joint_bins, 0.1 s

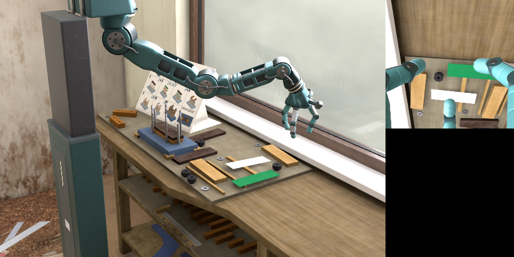R joints 39 57 55 9 -73 168, 577 -387 238, 0 0 -100, -89 45 0, 74, tips 0 -46 152, 39 23 152, -39 23 152. Torso joints 708. Base. Camera -657 -1628 926, 50 78 -37, 84 -54 0

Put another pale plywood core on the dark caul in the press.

128 128 128 128 128 128 129 128 128 128 128 128 128 128 128 128 128 128 128 129
